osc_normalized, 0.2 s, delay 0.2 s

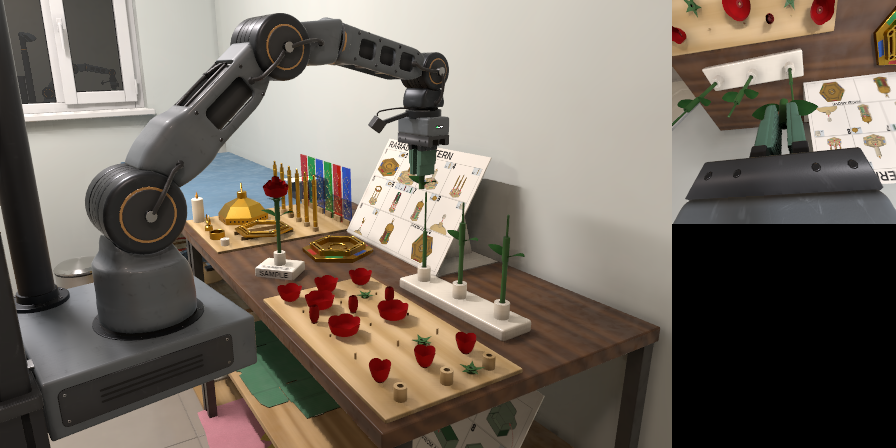R 628 -10 273, 0 0 -100, 11 99 0, 11. Base. Camera -167 -760 476, 58 76 -28, 79 -61 -2

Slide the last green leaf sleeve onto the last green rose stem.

[0.005, 0.000, 0.000, 0.000, 0.000, 0.000, 1.00, 0.000, 0.000, 0.000]
